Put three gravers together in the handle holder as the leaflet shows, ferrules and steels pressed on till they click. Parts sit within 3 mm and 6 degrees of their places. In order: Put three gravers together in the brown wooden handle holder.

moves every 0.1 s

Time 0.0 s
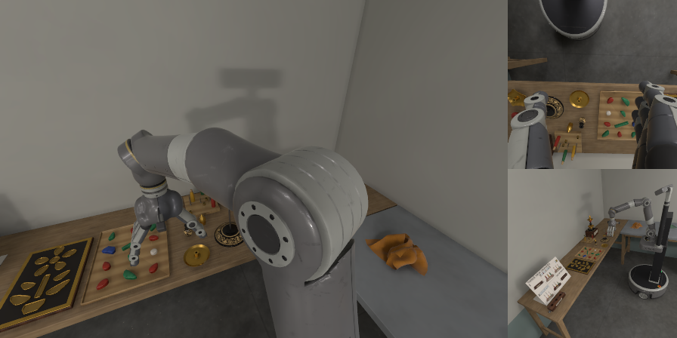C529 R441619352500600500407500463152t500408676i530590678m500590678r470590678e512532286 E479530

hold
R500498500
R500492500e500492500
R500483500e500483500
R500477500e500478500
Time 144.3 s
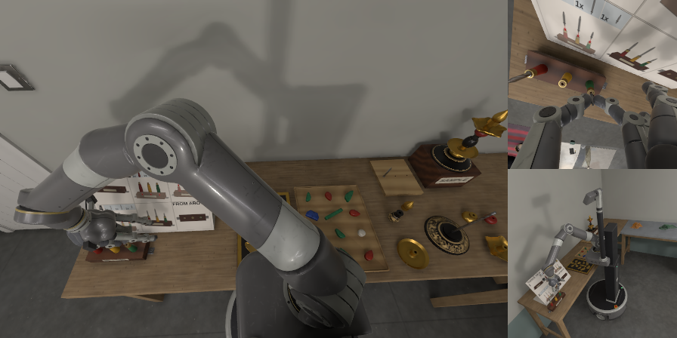C554 R392673300507600503593492535001t500487675i530594676m500511677r470602674e473554301 E494554

R500505500
R500504500
hold
hold
hold
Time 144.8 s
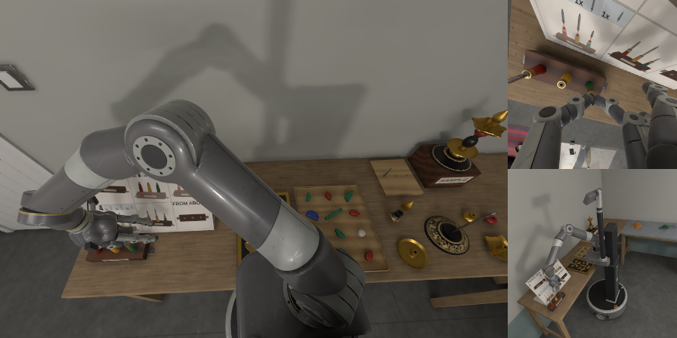C554 R392674300507600503593492535001t500487675i530594676m500511677r470602674e472555301 E494554

R500503500t500518491i500501500m500473486
R500504500t500519490m500472485
R500505500m500471485
R500507500i500499500
R500507500
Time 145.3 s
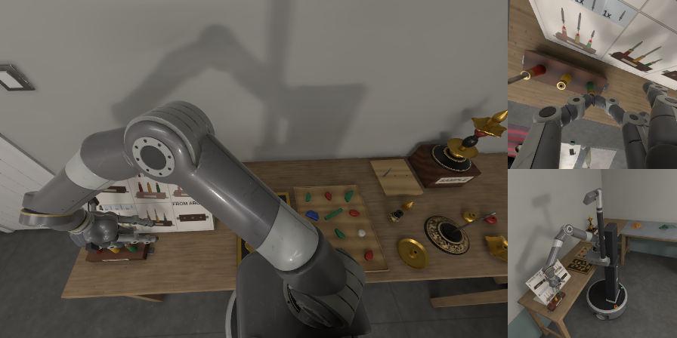C554 R392676300507600503593492535000t500488674i530595676m500511677r470602674e471555301 E494554

R501509500
R501510500e498506504
R501510500
hold
hold
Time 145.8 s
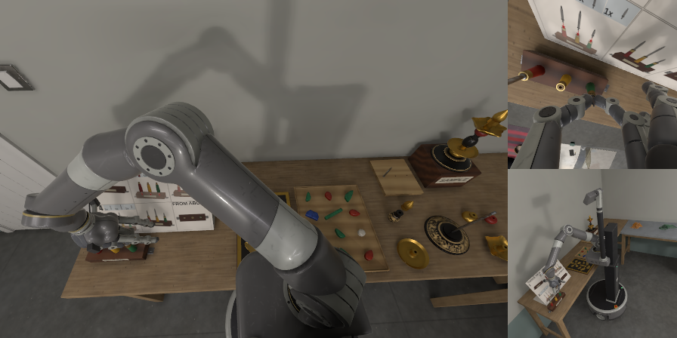C554 R392677300507600503593492536000t500489674i530594676m500511677r470602674e471556302 E494554

R500500500500500500500
hold
hold
R500501500t500517492m500470484
hold
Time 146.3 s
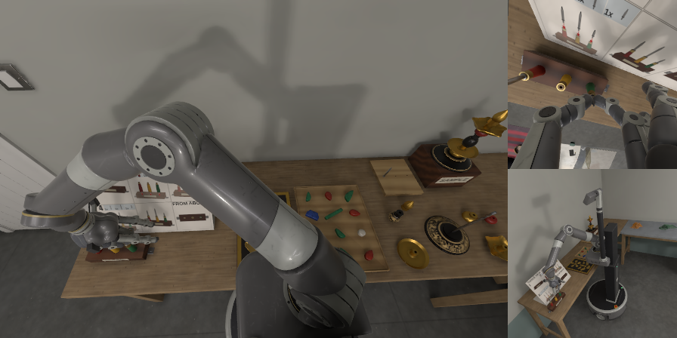C554 R392677300507600503593492536000t500488674i530594676m500511678r470602674e471556302 E494554

hold
hold
R500500500
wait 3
Rt500512495m500478490r500504497
Rt500504499m500493498r500502499
Rt500499500m500501500r500501500
Rt500498500m500502500
Rt500497499m500503499
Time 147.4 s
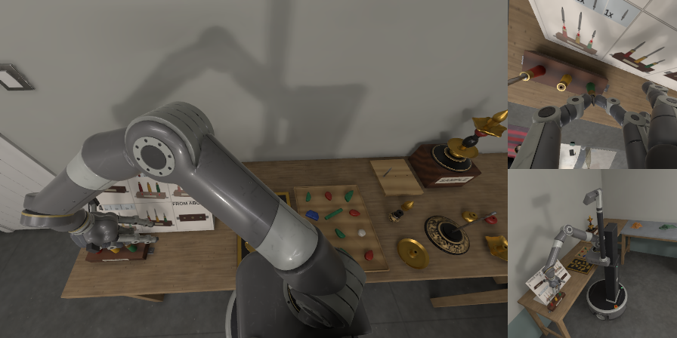C554 R392677300507600503593492536005t500486675i530594676m500514678r470602674e471556302 E494554

Rt500495500i500502499m500504500r500502499
Rt500491501i500515492m500508500r500512492
Ri500520489m500506500
Rr500515488
Ri500514490m500501500r500510492
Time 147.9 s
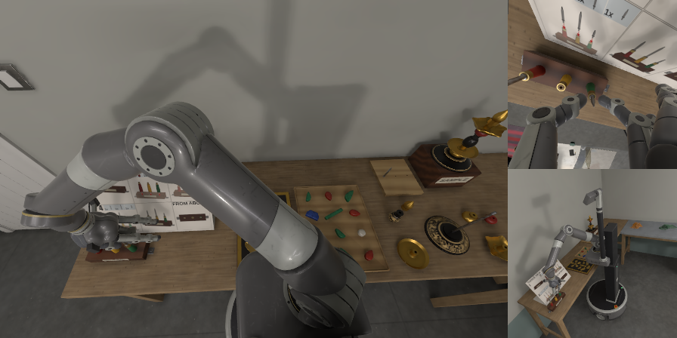C554 R392677300507600503593492536020t500478676i530613666m500521678r470612667e471556302 E494554

R500498500i500512491
R501490500i500510492
R502479500r500507495
R505461500
R511448502r500505496
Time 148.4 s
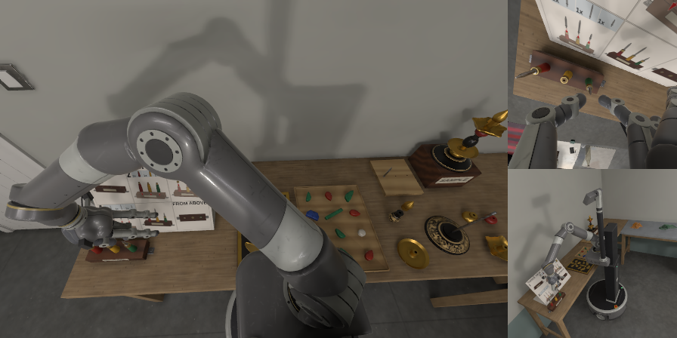C554 R393664300507600503593493536021t500477676i530624657m500521678r470618663e475551300 E494554

R526448506r500507494
R542457509500501499500r500506495e543466495
R555472513499506499500
R562487514499511499500
R565495514500514499500i500501500
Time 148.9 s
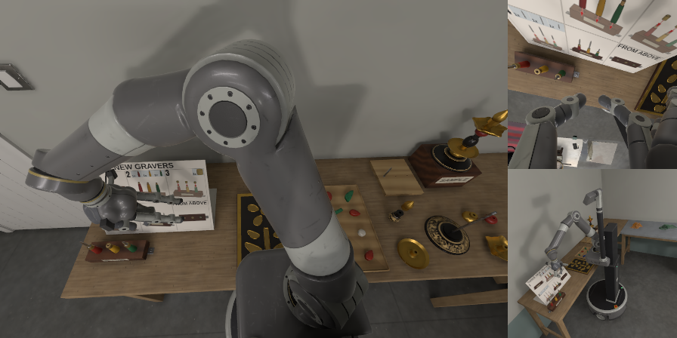C554 R420648306506600502597493525021t500477676i530624657m500521678r470624658e499532295 E494554

R566498514500515499500
R566499515499517499500
R566499516499518498500
R566499517500518498500i500501499
R565500518500518499500
